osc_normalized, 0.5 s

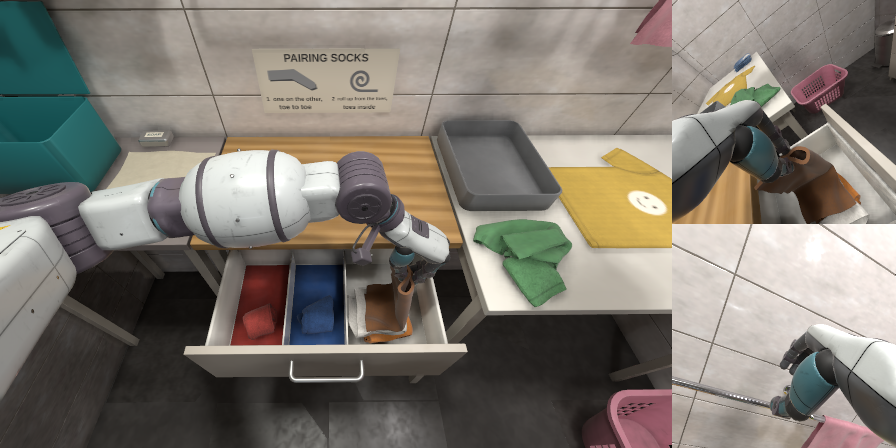R 837 -451 1426, 52 10 -85, 85 -16 50, 52, tips 22 22 153, 30 94 155, 6 94 154. L 501 -152 860, 0 0 -100, 3 100 0, 0, tips 22 -43 154, 30 -65 155, 6 -63 154. Base. Head 0 52. Camera 205 0 1403, 62 0 -79, 0 -100 0

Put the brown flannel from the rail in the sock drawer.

[0.000, 0.000, 0.000, 0.000, 0.000, 0.000, 0.12, 0.000, 0.000, 0.000, 0.000, 0.000, 0.000, 0.000, 0.000, 0.000, 0.001, -0.018, -0.181, 0.002, 0.003, 0.015, 1.00, 0.000, 0.000, 0.000, 0.000, 0.000, 0.000, 0.000, 0.000, 0.000, 0.000, 0.000, 0.000, 0.000, 0.000]
